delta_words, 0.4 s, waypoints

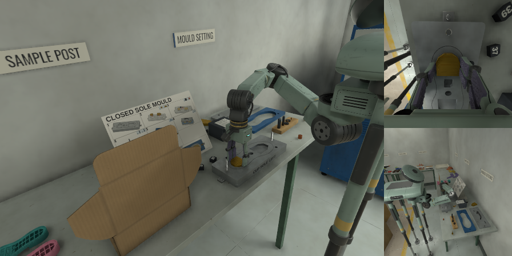R 142 478 663, -1 100 0, -64 0 77, 52. Base. Camera 531, -4 44 90, 100 9 0

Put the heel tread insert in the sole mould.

R down 17 tipaway 0 close 12
